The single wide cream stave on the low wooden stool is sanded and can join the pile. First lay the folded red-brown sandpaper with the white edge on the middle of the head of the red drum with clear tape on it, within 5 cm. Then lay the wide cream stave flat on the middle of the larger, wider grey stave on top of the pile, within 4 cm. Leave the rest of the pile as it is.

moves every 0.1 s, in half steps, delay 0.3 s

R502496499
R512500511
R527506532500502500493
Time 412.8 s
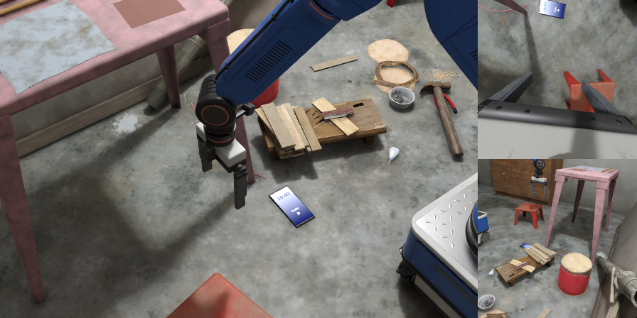C548 R485789489500600500558500418128

R546512555500504500500
R562520571500506500496
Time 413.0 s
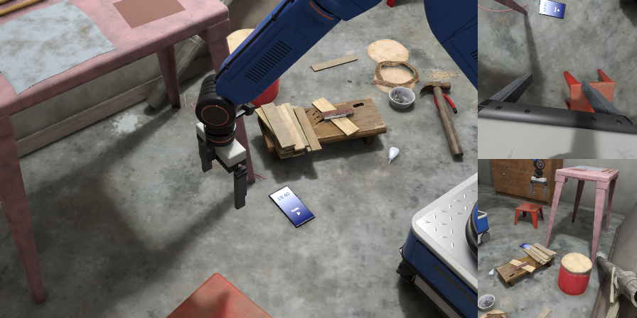C548 R485789489500600500558500418128

R569524579500508500500
R570524583500508500495
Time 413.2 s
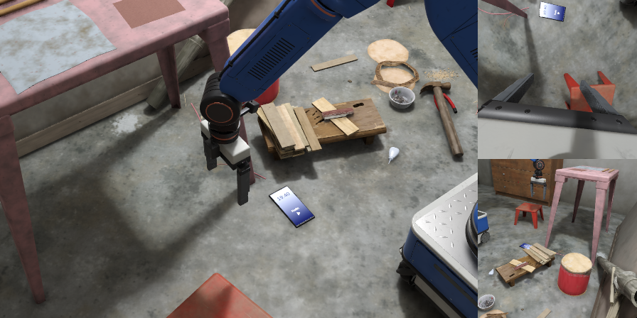C548 R488791494500600500557500418121

R572522584500508500500
R572522584502508499496
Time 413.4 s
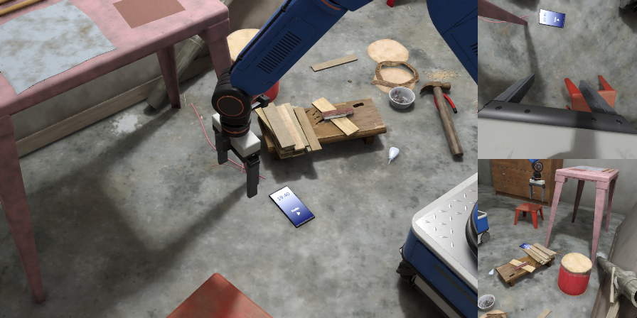C548 R495793501500600500555500417117

R570524583502506499500
R570524583502506499495
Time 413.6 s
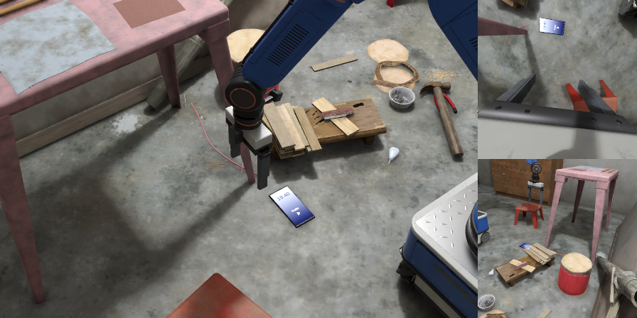C548 R502796510500600499553500415112

R568524586502508499500
R567524586502508499496
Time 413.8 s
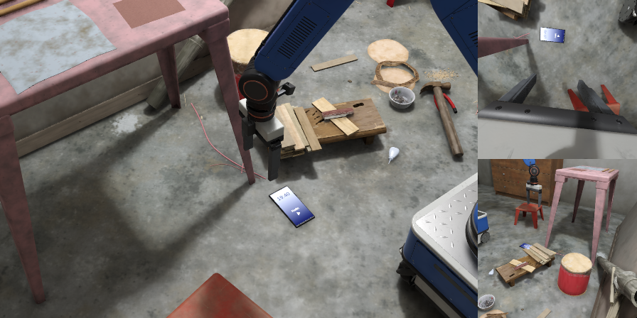C548 R509799518500600500550500414108

R565526587500506500500
R563528587500506500495
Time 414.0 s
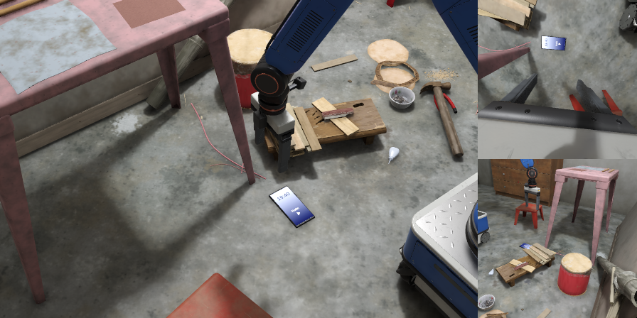C548 R516802527500600500548500412103

R561528588502508499500
R559528588502508499496
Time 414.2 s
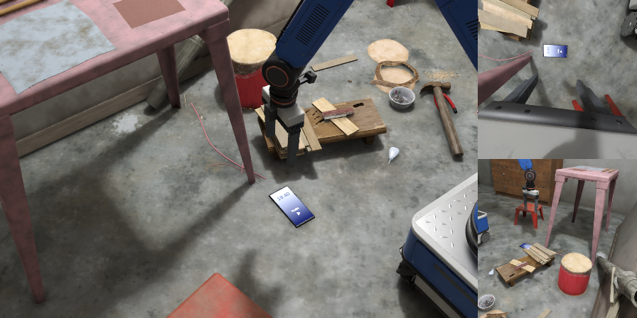C548 R523805536500600500546500411099

R558530591502508499500
R554530592502506499495
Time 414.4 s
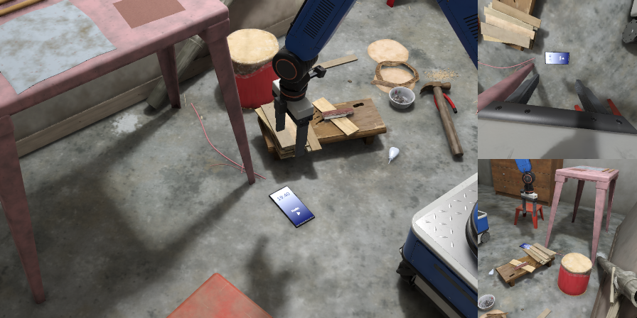C548 R529809545500600499544499410094

R550530593502506499500
R550532593502508499496
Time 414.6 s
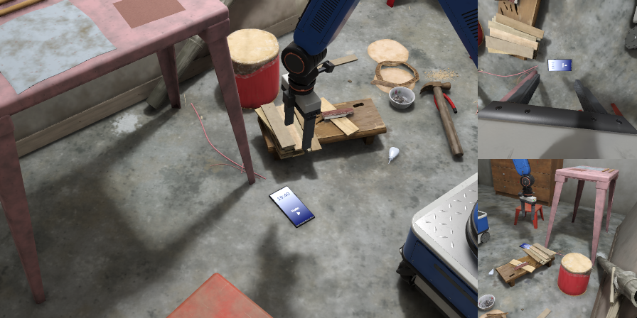C548 R536812554500600499541499409090

R549532596502508499500
R549532596502506499495
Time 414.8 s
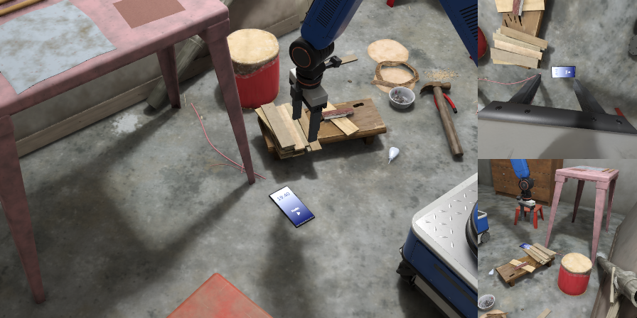C548 R541815564500600500539500408085

R548532594500506500500
R547536592500508500495
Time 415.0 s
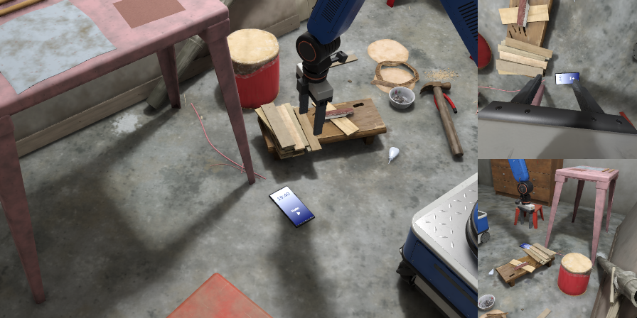C548 R546819574500600500537500407081

R547538592502508499500
R547542590502508499496
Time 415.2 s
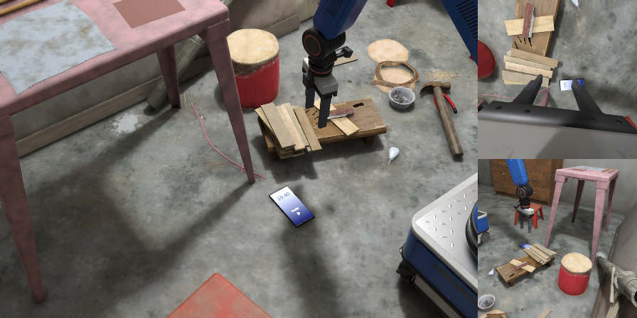C548 R551823584500600500535500406076

R546548588503506501500
R546552586503506501496
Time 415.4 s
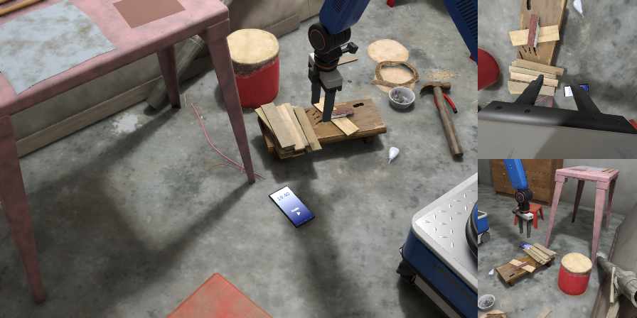C548 R556827593500600499532499405071

R545556582502506499500
R545560578502508499497
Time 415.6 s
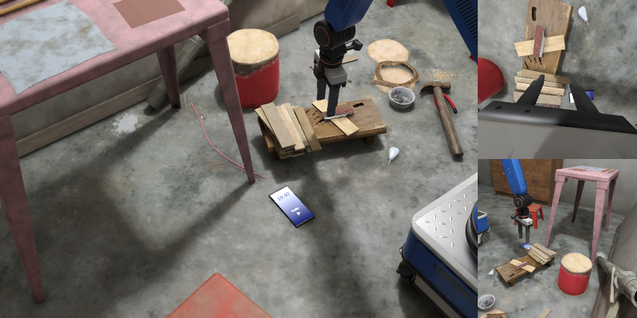C548 R560832602500600499529499404067

R540560567502508499500
R533552553
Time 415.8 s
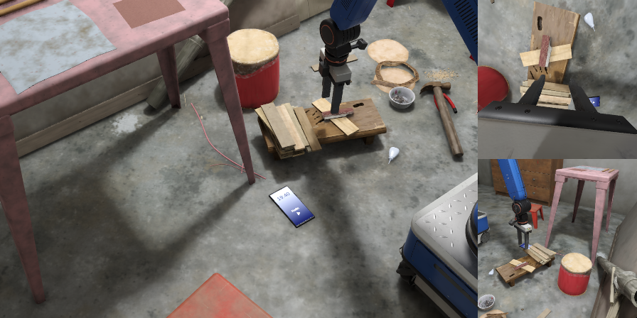C548 R565838611500600499527499404063

R521532533
R511512515
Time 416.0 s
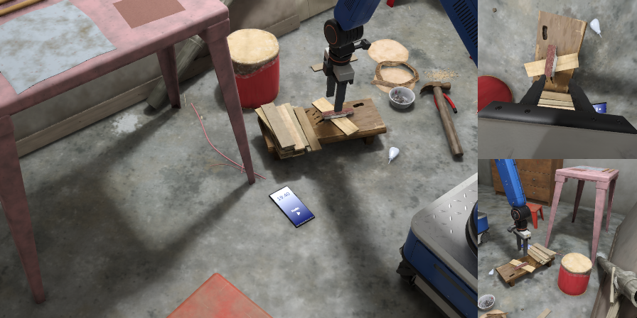C548 R570845619500600499525499403060

hold
hold
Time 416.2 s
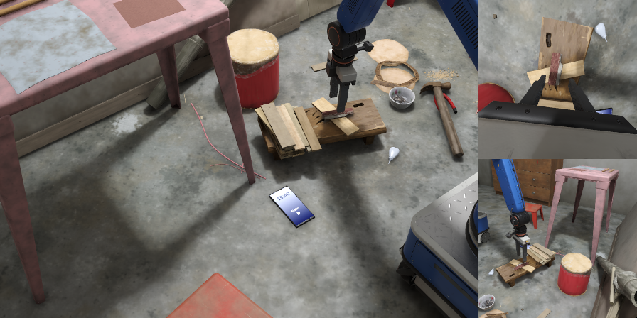C548 R573850624500600499524499403060

R499494498500502500500
hold
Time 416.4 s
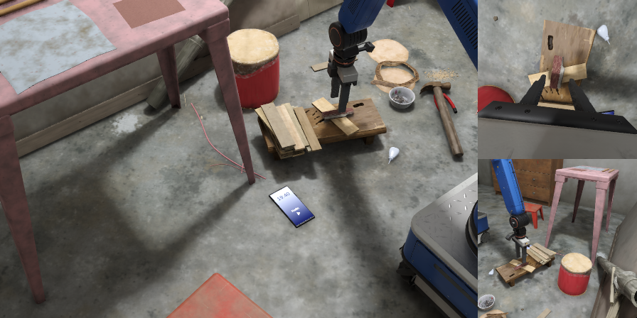C548 R574851625500600500524500403060

R500500500500500500497
R502514506
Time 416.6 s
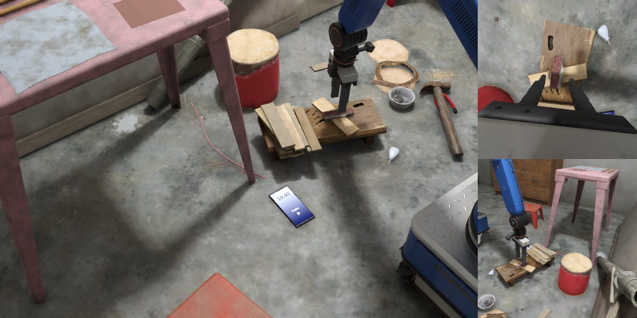C548 R574851625500600500523500403060

R505530509501502502500
R505542509
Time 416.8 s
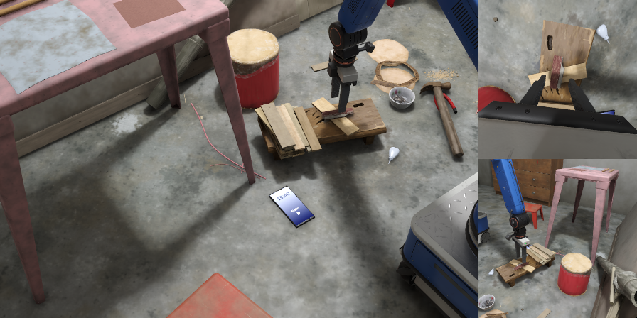C548 R574851625500600500523500403060

R504544507500502500497
R503532503
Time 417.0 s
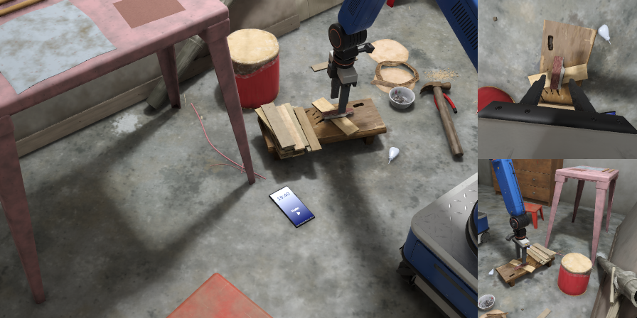C548 R574853626500600500523500403057

R503520501500500500497
R501506502
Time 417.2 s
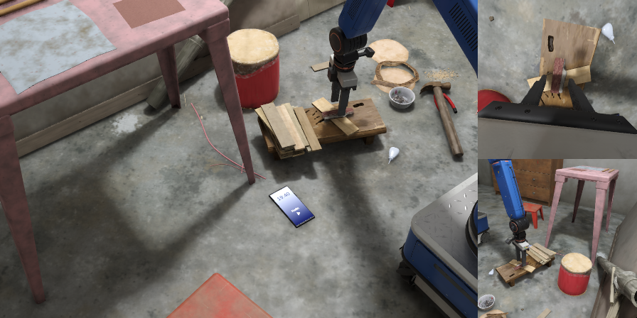C548 R574858626500600500522500402054

hold
R500496500500500500497
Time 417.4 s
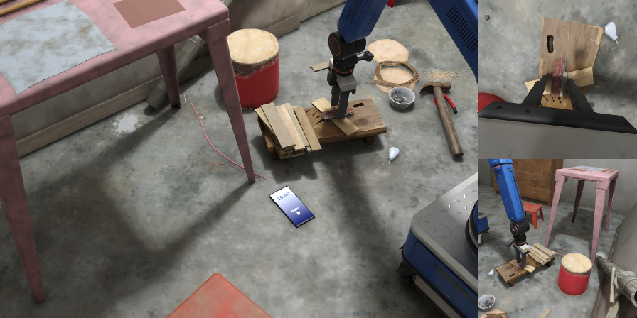C548 R574862626500600500522500402051

hold
R500498500501500502497
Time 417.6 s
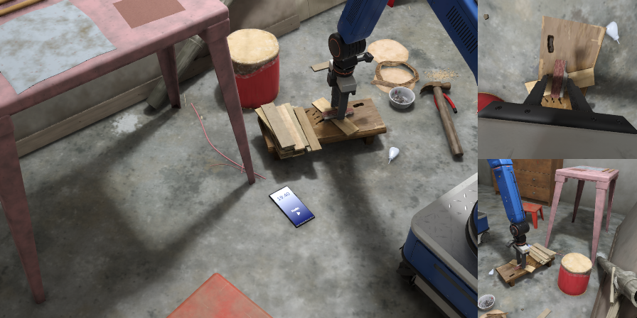C548 R574863627500600500522500402051

hold
R500498500500500500497
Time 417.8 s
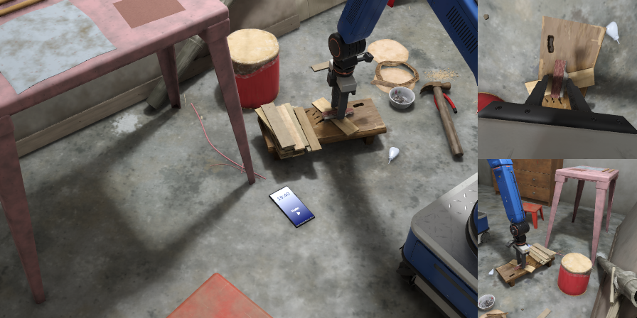C548 R574862627500600500522500402048

hold
R500496500500500500497
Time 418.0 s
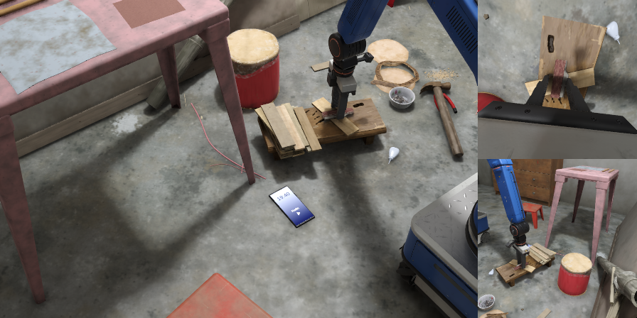C548 R574863627500600500522500402045

hold
R500496500500500500497
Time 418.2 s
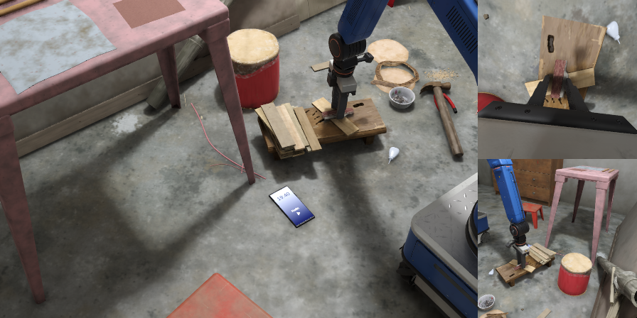C548 R574863627500600500522500402042

hold
R500496500500500500497
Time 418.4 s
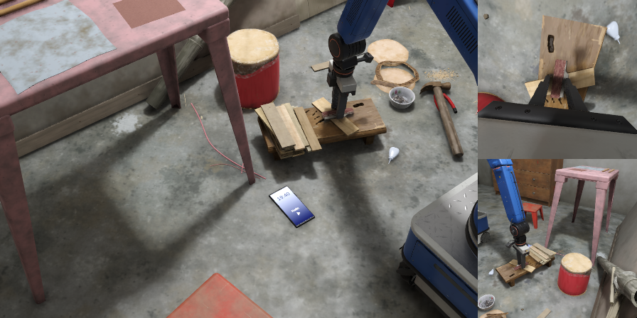C548 R574863627500600500522500402039

hold
R502496499500500500497
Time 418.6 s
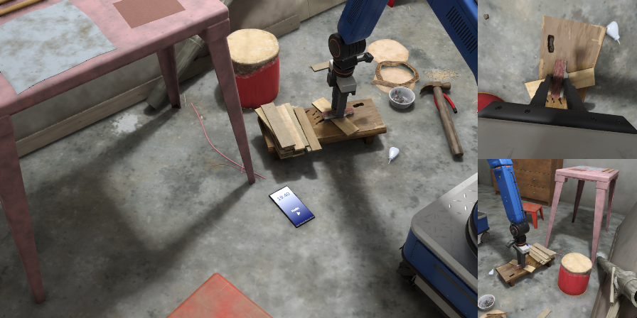C548 R574863627500600500522500402036

hold
R500496500500500500497
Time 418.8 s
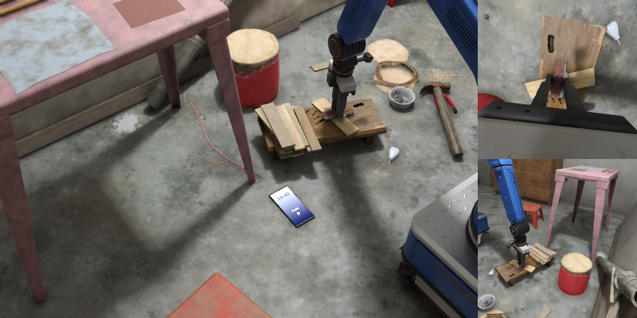C548 R574863627500600500522500402033

hold
R500496500501500502497
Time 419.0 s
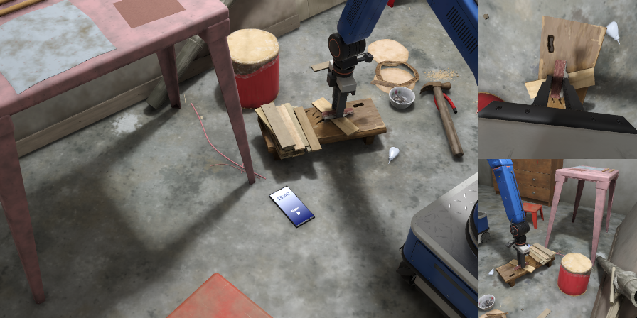C548 R575863627500600500522500402030

hold
R500496500500500500497
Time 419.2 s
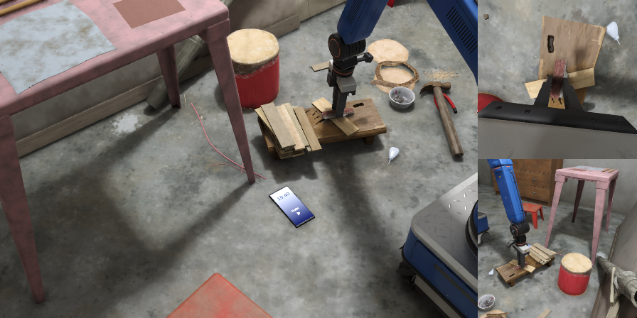C548 R574863627500600500522500402027

hold
R500496500500500500497
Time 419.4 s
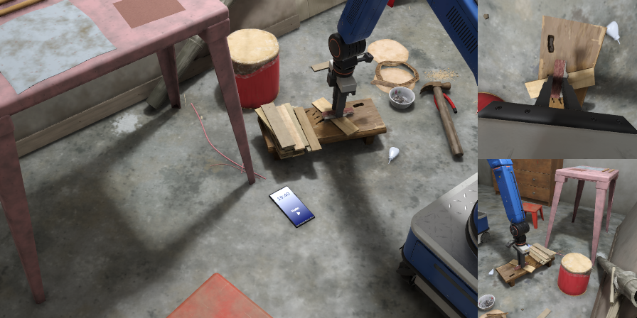C548 R574863627500600500522500402024

hold
hold
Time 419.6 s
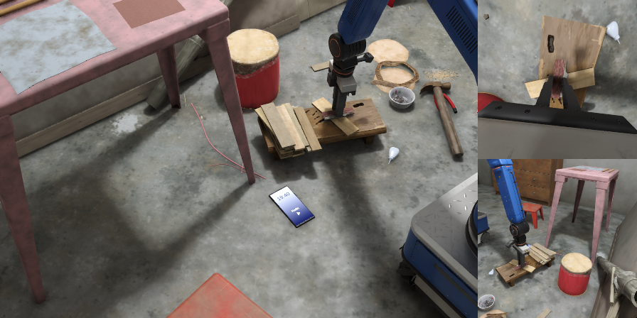C548 R574863627500600500522500402023

hold
hold
hold
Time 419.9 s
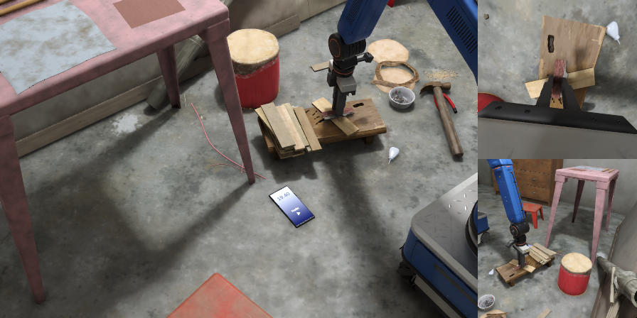C548 R574863627500600500522500402022

R499494498
hold
R500494500
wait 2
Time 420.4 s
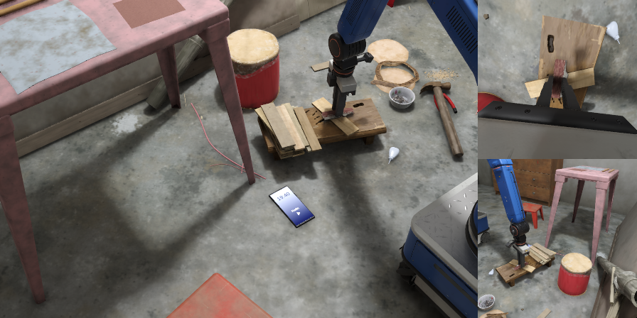C548 R574862627500600500522500402022

R500492500
R497472503
R492448507
R480420517501506502500
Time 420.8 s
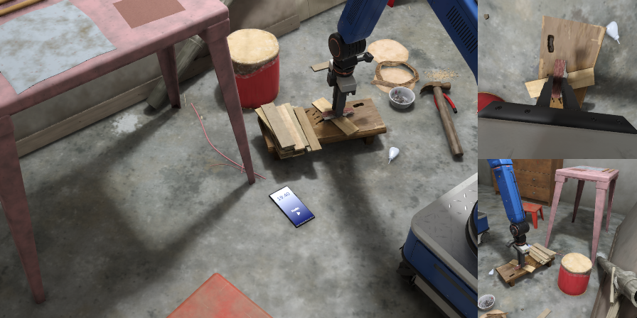C548 R574862627500600500522500402022

R466408525501514502500
R449410539501520502500
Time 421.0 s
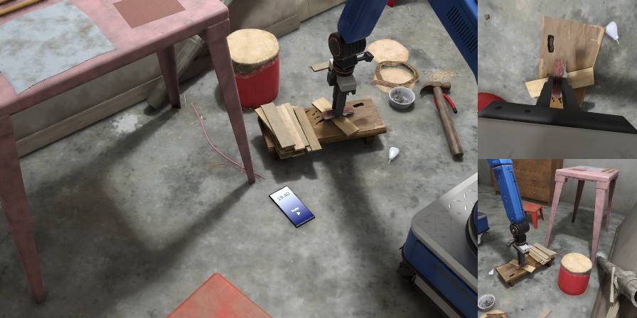C548 R574861627500600500522500402022

R436424549501524502500
R425438557499526503500
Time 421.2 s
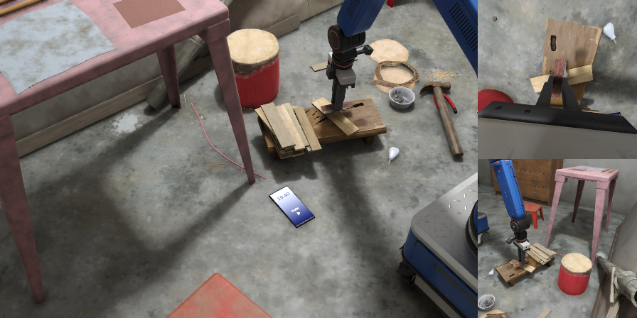C548 R572854628500600500520500402022

R420448560499528503500
R417456563501528502500
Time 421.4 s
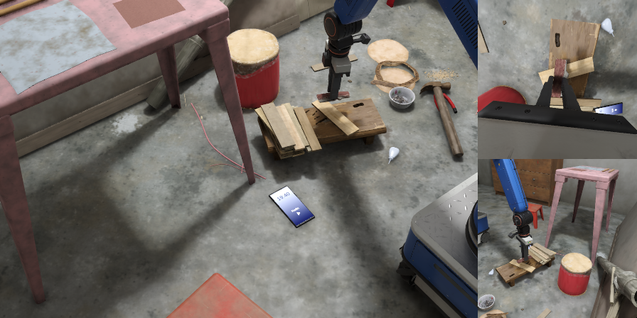C548 R568844632499600501514501401022

R415460564501528504500
R413466565501526504500
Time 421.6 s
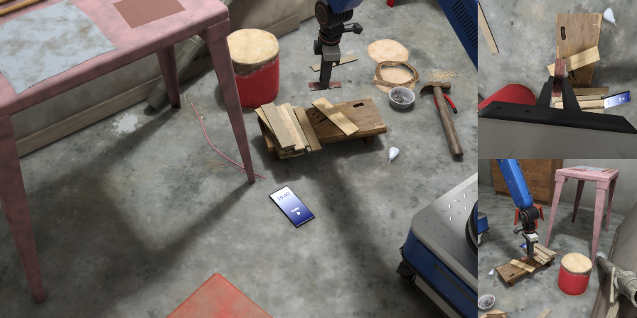C548 R560838638498600500504501400022

R414470568501526504500
R412476567501528504500
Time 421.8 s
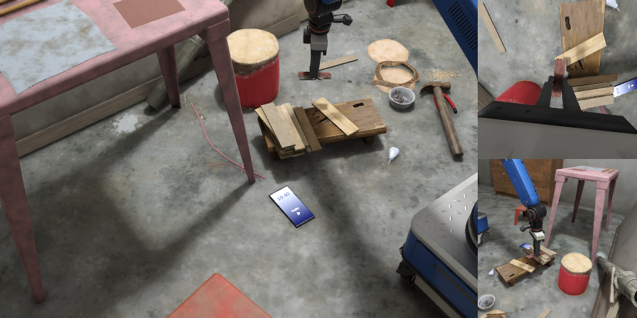C548 R552834644498600500494500400022

R412478567501528504500
R412484567501528504500
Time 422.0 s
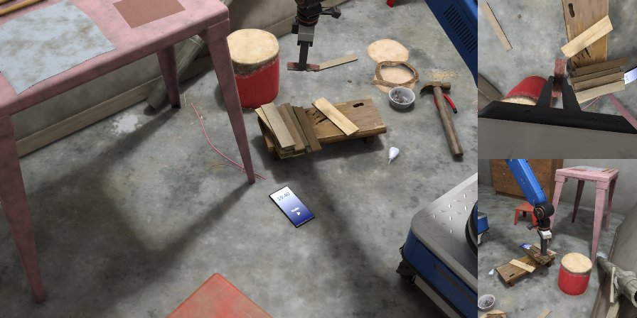C548 R543830651497600501485500401022

R413490569503526503500
R413496569503522503500
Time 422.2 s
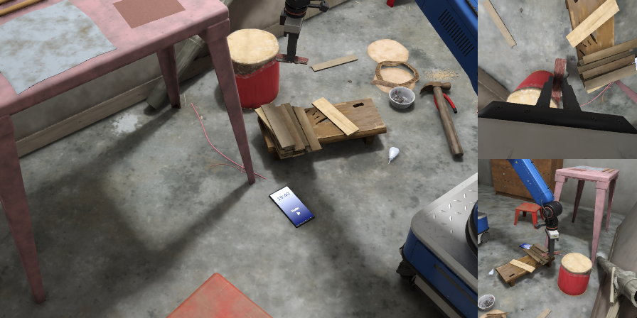C548 R534828658496600501475500403022

R414498567501516504500
R426500559501510504500
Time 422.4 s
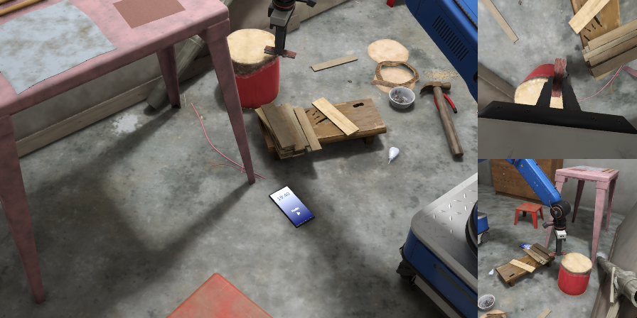C548 R524826665496600501465500406022

R443500545
R468498525
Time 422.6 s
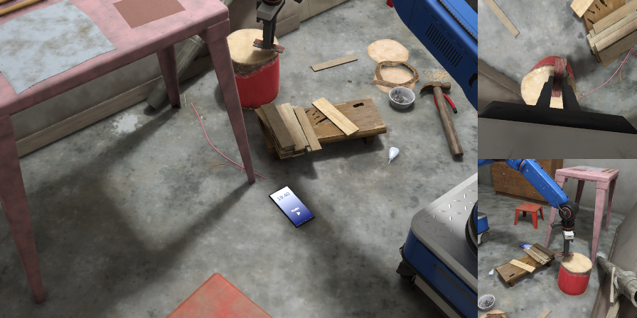C548 R515826672495600503458500409022

hold
hold
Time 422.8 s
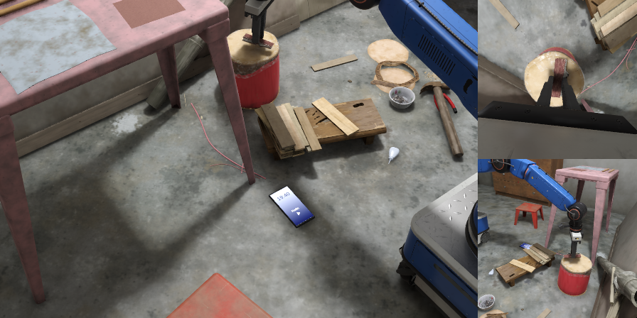C548 R507826678495600502454500411022

hold
hold
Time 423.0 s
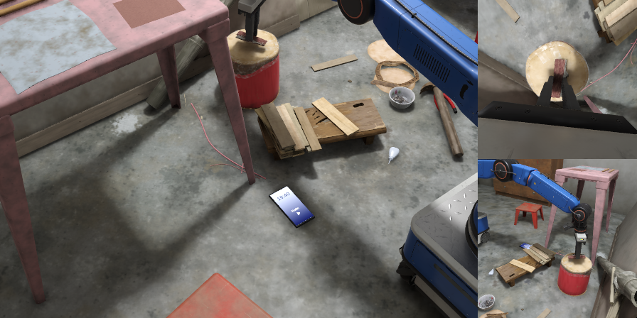C548 R503827681495600503454500411022

hold
hold
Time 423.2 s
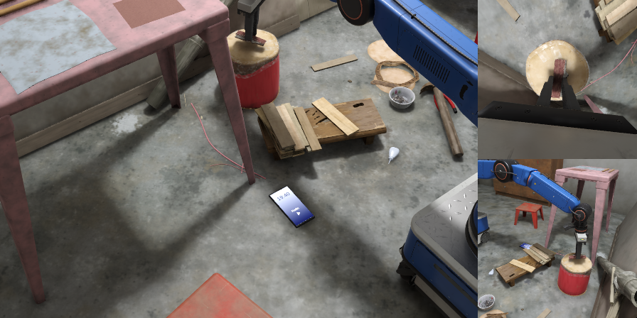C548 R503827681494600503454500411022

hold
hold
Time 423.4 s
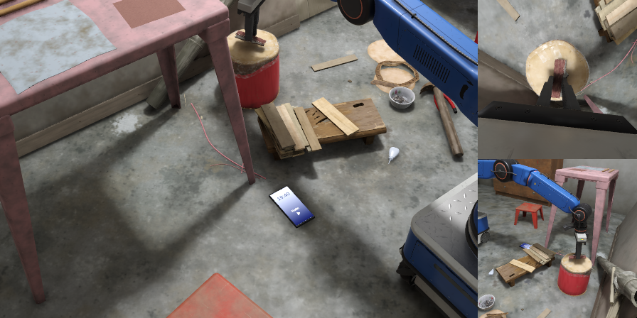C548 R503827681494600503454500411022

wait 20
R502512499
R502528499
R502532499
R501520502500500500516
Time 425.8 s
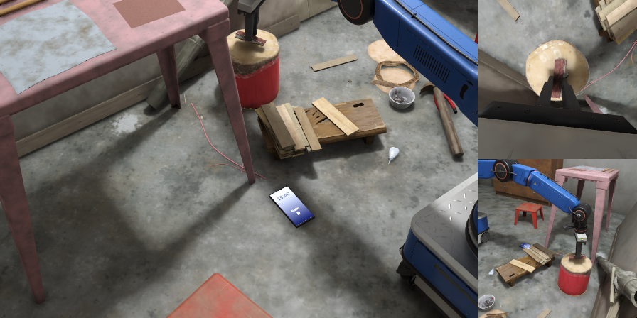C548 R503827681494600503454500411022

R500510500
R502504499
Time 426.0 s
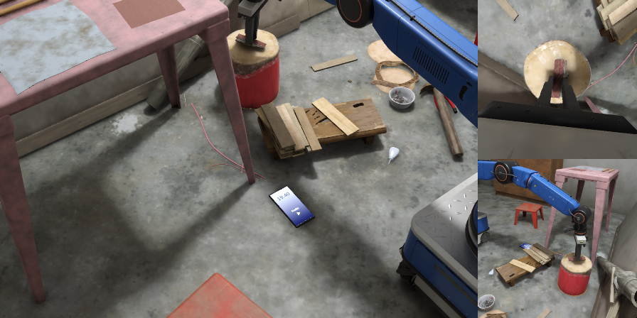C548 R503831681494600503454500411022

hold
hold
